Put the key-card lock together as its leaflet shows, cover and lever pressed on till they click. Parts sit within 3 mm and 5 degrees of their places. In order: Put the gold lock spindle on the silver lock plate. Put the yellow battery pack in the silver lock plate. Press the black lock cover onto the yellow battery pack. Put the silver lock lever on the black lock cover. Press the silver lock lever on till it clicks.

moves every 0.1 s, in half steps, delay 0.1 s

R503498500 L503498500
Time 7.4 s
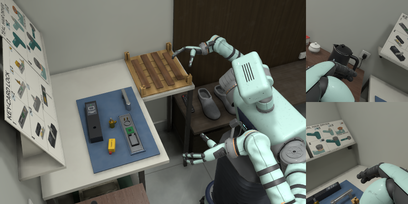C545 R530759575441537428420489559081t513490603i518589604m503590605e631794585 L529727420436537567566481573081t513510603i518411604m503411605e604742351

R503494500 L503494500
R503486500e514474505 L506484501e508486501
R504478502e525452507 L507474502e514470502
R507470502500500503500e523446508 L507466502500500503500e518462504
R506462501e520442513 L506462501e516462505
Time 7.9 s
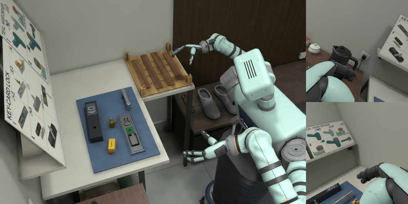C545 R530756575441537428420489559081t513490603i518589604m503590605e634788586 L529723420436537567566481573081t513510603i518411604m503411605e605738351

R503454500e517432520 L503454500e518456507
R503450500e517426522 L503448500e516448511
R503454500e514436519 L503454500e516452508
R503458500e510444517 L503460500e515456506
R503456500e509440518 L502456499e513454508
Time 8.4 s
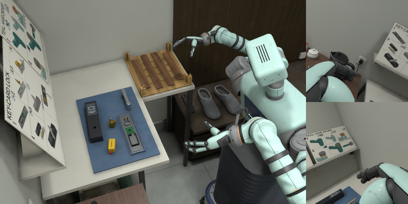C545 R531744575441536428420488559081t513490603i518589604m503590605e639770591 L530710420436537567566482573081t513510603i518411604m503411605e610725353

R501462502e506450515 L502462499e511460504
R500464500e506452515 L502464499e509462506
R502458499e508446517 L500458500e510458507
R503462500e506452515 L503462500e509462506
R503468500e504460512 L503468500e506466505
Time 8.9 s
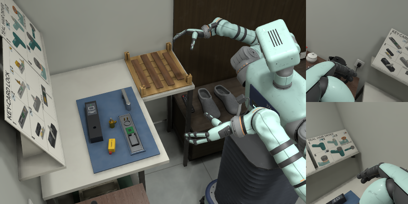C545 R530733575441536428420488559081t513490603i518589604m503590605e641755595 L530699420436537567566482573081t513510603i518411604m503411605e614713355

R503466500e504458512 L502466499e509464506
R503462500e505452514 L503462500e511460504
R503460500e504452515 L503462500e508462504
R503460500e502454513 L502460499e506462505
R502458499e504450515 L502458499e508458507
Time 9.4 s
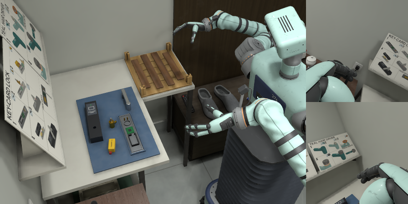C545 R530723575441536428420488559081t513490603i518589604m503590605e642743599 L530690420436537567566482573081t513510603i518411604m503411605e616703357

R500462500e502454513 L503464500e506462505
R500460500e501454512 L502462499e506462505
R502456499e502448513 L500458500e506456505
R502458499e502448513 L500458500e506456505
R503462500e501454512 L502462499e507460502
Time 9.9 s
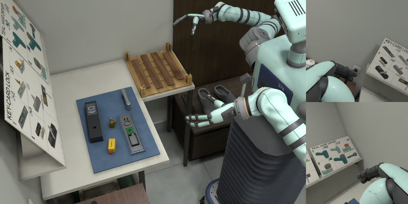C545 R530712575441536428420488559081t513490603i518589604m503590605e642729603 L530679420436537567566482573081t513510603i518411604m503411605e618692358

R500464500e500460510 L502466499e505464504
R500460500e500456510 L500462497e504462505
R502458499e500452510 L499458498e504458505
R502464499e499458508 L500464500e502462503
R500464500e499458508 L502466499e502464503
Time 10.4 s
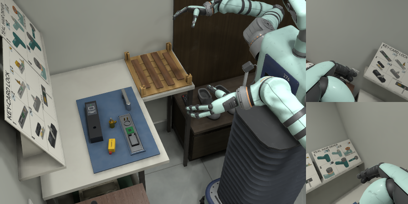C545 R530702575441536428420488559081t513490603i518589604m503590605e643716606 L529669420436537567566482573081t513510603i518411604m503411605e620681359

R500460500e499454508 L502462499e505460504
R502464499502500499500e500458507 L500466497e502464503
R500468497e499460506 L500468497500500497500e504466502
R500472497e501462504 L499472498e504464499
R502480499e501470502 L499482498e503474500
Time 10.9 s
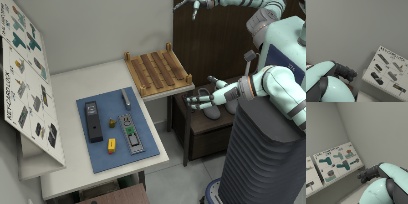C545 R530693575441537428420488559081t513490603i518589604m503590605e643704608 L529660420436537568566481573081t513510603i518411604m503411605e621671360

R500488500e501480502 L502490499e502490499
L502496499e500498500
hold
hold
hold
hold
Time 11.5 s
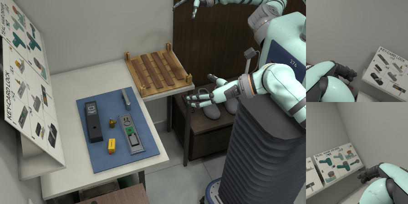C545 R530692575441537428420488559081t513490603i518589604m503590605e643700608 L529659420436537567566481573081t513510603i518411604m503411605e622668360

B501499503
B505498513
B511496526
R495498496499500498500 B517494539
L488500497 B522493550
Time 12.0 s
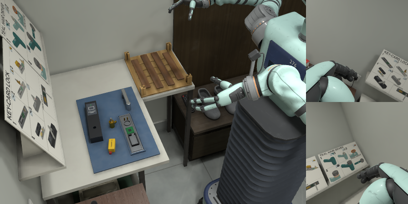C545 R523691570445536425417488555081t513490603i518589604m503590605e636700608 L531659414432537564562481576081t513510603i518411604m503411605e624668360

B526492559
R493498498 B529491566
B531490571
B532490573
B531491571
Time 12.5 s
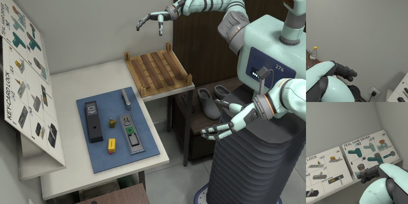C545 R489692538466537413406489532081t513490603i518589604m503590605e592700604 L534659389419537545541481589081t513510603i518411604m503411605e639668360

B529491567
B526492561
B522493552
B518494541
B513495528
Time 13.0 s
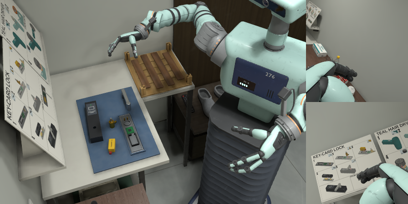C545 R466692500487537408401489510081t513490603i518589604m503590605e549700589 L544659366411537525519481596081t513510603i518411604m503411605e654668363

B506498515
hold
hold
hold
hold
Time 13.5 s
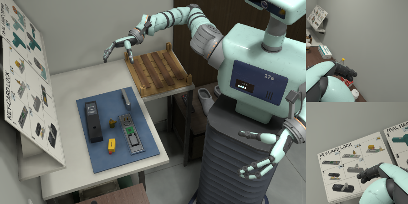C545 R464691495491537407401489506081t513490603i518589604m503590605e541700584 L548659364410537522515481597081t513510603i518411604m503411605e658667364

hold
hold
hold
hold
hold
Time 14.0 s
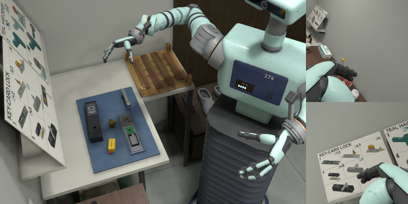C545 R463692494491537407401489506081t513490603i518589604m503590605e540700584 L547659363410537522515481597081t513510603i518411604m503411605e658668364

hold
R499502498501498502500
R490516493506496505500
R480534487514492512500e479500498
R471556481522486516500
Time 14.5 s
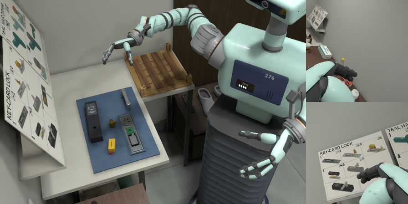C545 R462695493492540409401486503081t513490603i518589604m503590605e539701584 L548659364410537522515481597081t513510603i518411604m503411605e658668364

R466580478528482521500
R465604476537478527500e446498488
R465626476548472534500
R471644481554468539500
R481658492561464545500
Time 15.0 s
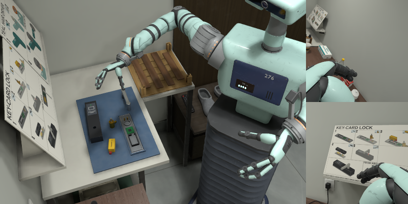C545 R452725488496567426410465473081t513490603i518589604m503590605e526700581 L548659364410537522515481597081t513510603i518411604m503411605e658668364

R489666506566460548500
R496664525570456550500e444494475
R502652546570452550500e449490475
R505634561567450550500
R504612569563450545500
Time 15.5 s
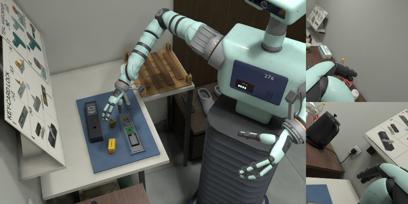C545 R449771495477594474452466419081t513490603i518589604m503590605e509698574 L547659364410537522515481597081t513510603i518411604m503411605e658667364

R501586572556454538500e462480479
R499560566545460531500e468480481
R499538553535468524500e480488487
R501522534522480513500e490494493
R502506516509492506500e495498496
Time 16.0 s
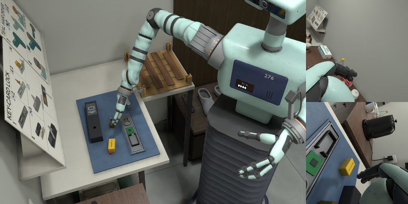C545 R448790513453588501493497400081t513490603i518589604m503590605e500694569 L547659364410537522515481597081t513510603i518411604m503411605e658667364

R501498504504498502500
hold
hold
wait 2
R503494500
R504494499
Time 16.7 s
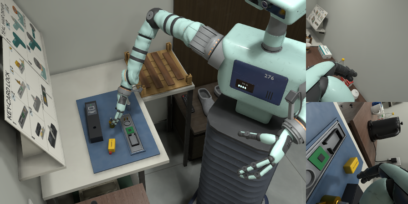C545 R448791514452587503495500400081t513490603i518589604m503590605e500694569 L547659364410537522515481597081t513510603i518411604m503411605e658667364

hold
R503496500
hold
hold
R497504500t500506501i500494501m500494500
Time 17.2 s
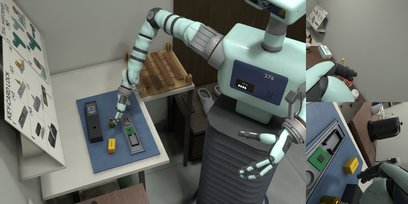C545 R449790514452588503495500400081t513490603i518589604m503590605e500694569 L547659364410537522515481597081t513510603i518411604m503411605e658667364

R491516502t500511501i500489501m500488500
R487526502t500511501i500488501m500488500
R484528502t500512500i500489500m500488500
R486528501t500511500i500489500m500488500
R488528501t500512500i500490500m500488500
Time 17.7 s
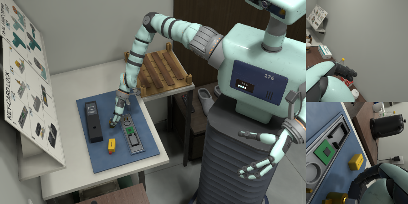C545 R445797515452587502495500400057t513504605i518573606m503574605e496697565 L547659364410537522515481597081t513510603i518411604m503411605e658667364

R491524502t500512500i500489500m500488500
R496518501t500511500i500488500m500488500
R499510498t500510500i500487500m500488500
Rt500510500i500493500m500495500
Rt500504500i500495500m500495500
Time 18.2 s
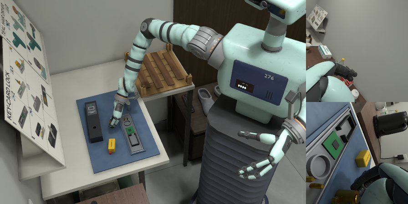C545 R443803514452588502495500400023t513520605i518556606m503556606e493702562 L547659364410537522515481597081t513510603i518411604m503411605e658667364

Rt500503499i500496499m500498499
R501496502498500501500t501509497i500492497m500496498
Rt502515495i499489496m500494497
R503496500t502516495
Rt501517495i499489497m500494498
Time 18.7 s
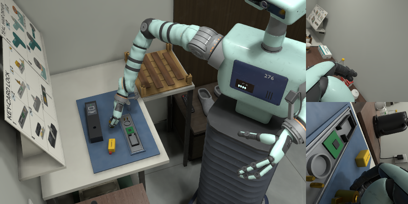C545 R443803515451587502495500400020t513522604i518553605m503554605e493702562 L547659364410537522515481597081t513510603i518411604m503411605e658667364

hold
hold
hold
hold
R503494500
